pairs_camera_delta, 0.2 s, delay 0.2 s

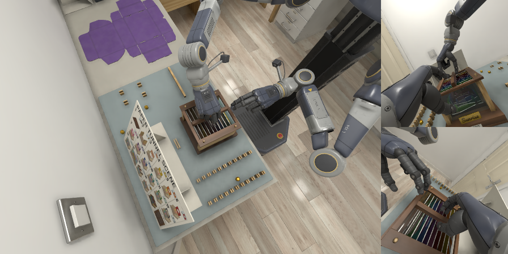R 76 -54 684, 3 34 94, 43 84 -32, 28, tips 15 25 125, 24 68 126, 7 68 126, -10 40 66, -21 39 60. L 197 -87 702, -68 39 62, 62 -15 77, 78, tips 15 1 125, 24 -90 125, 6 -95 125, -10 -40 66, -21 -39 60. Base. Camera 813, -1 -33 -94

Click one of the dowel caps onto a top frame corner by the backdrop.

R: position x=+1 y=-10 z=-23 rotation rx=+0.0 ry=+0.1 rz=+0.0 grip=+1 thumb thumb_x=+0 thumb_y=+0 thumb_z=+0 index index_x=+0 index_y=+1 index_z=+0 middle middle_x=+0 middle_y=+1 middle_z=+0 ring ring_x=+0 ring_y=+0 ring_z=+0 little little_x=+1 little_y=+0 little_z=-1 | L: position x=+36 y=+43 z=+75 rotation rx=-5.1 ry=+11.0 rz=-8.4 grip=-23 thumb thumb_x=+0 thumb_y=-18 thumb_z=+0 index index_x=+0 index_y=+19 index_z=+0 middle middle_x=+0 middle_y=-4 middle_z=+0 ring ring_x=+0 ring_y=+0 ring_z=+0 little little_x=+0 little_y=+0 little_z=+0 | base forward=+0 left=+0 turn_left=+0.0
